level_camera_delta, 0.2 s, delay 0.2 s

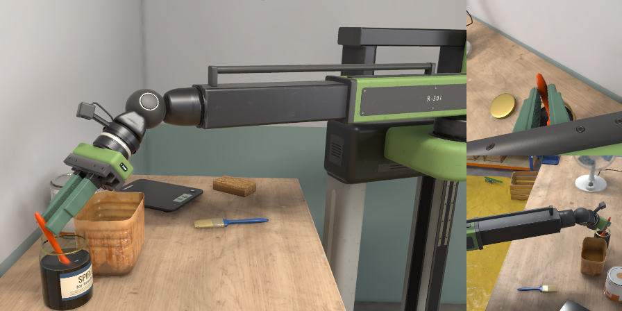R -281 301 669, -49 61 -63, -78 1 62, 14. Camera 1329, 0 27 96, 100 -2 0

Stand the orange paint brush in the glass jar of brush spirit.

R500500499500500500526
